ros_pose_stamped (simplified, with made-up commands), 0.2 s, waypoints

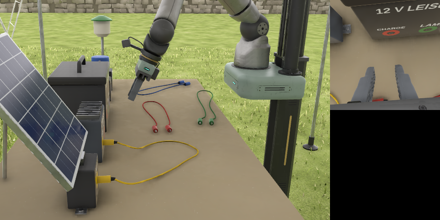R 546 352 897, 42 0 -91, 0 -100 0, 30. Base. Camera 558 1543 1230, -10 -95 -31, -100 9 2
pose: {position: {x: 0.5460, y: 0.3516, z: 0.8973}, orientation: {x: -0.977, y: 0.000, z: -0.215, w: 0.002}}
gripper: {position: 0.0303}
base: {forward: 0.0000, left: 0.0000, turn_left: 0.000}

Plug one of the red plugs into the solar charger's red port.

pose: {position: {x: 0.5459, y: 0.3525, z: 0.8970}, orientation: {x: -0.976, y: 0.000, z: -0.216, w: 0.001}}
base: {forward: 0.0000, left: -0.0138, turn_left: 0.000}
